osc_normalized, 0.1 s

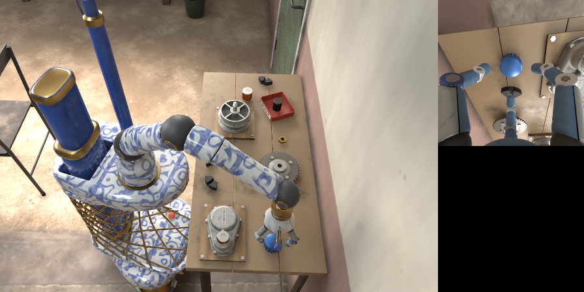R 599 -102 90, 1 0 -100, -94 33 0, 80, tips 0 -48 146, 41 24 147, -42 24 147. Base. Camera 590 -625 1202, -20 57 -80, 95 32 0

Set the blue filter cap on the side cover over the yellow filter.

[0.000, 0.000, -0.074, 0.000, 0.000, 0.000, 0.07, 0.000, 0.000, 0.000, 0.000, 0.000, 0.000, 0.000, 0.000, 0.000, 0.000, 0.000, 0.000]
